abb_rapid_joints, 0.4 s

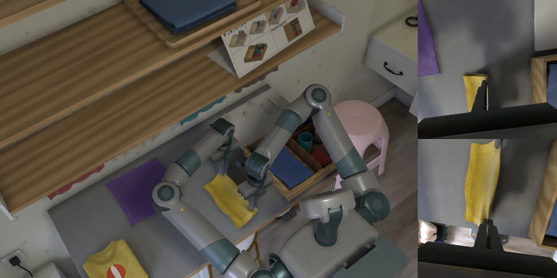R joints 115 15 -92 125 -69 75 -71, 383 33 64, 0 9 -100, 0 -100 -9, 5. L joints 105 16 -90 93 -77 98 -103, 587 30 64, -1 8 -100, 0 -100 -8, 5. Torso joints 548. Base. Camera -320 573 1588, 55 -30 -78, -57 -82 -8
T_ROB_R: MoveAbsJ [115.4,14.7,-91.8,125.2,-68.9,75.5,-71.4], vmax, fine, tool0;
T_ROB_R: g_MoveTo 4.8;
T_ROB_L: MoveAbsJ [104.6,16.4,-89.7,92.8,-76.7,98.1,-103.3], vmax, fine, tool0;
T_ROB_L: g_MoveTo 4.5;
Set_torso [548.3];
Set_base [0.0,0.0,0.0];

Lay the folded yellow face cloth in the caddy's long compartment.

T_ROB_R: MoveAbsJ [118.0,20.1,-89.6,126.2,-64.2,78.3,-75.2], vmax, fine, tool0;
T_ROB_R: g_MoveTo 4.0;
T_ROB_L: MoveAbsJ [107.0,11.6,-88.2,87.2,-74.6,100.1,-103.6], vmax, fine, tool0;
T_ROB_L: g_MoveTo 1.4;
Set_base [0.1,0.2,0.0];
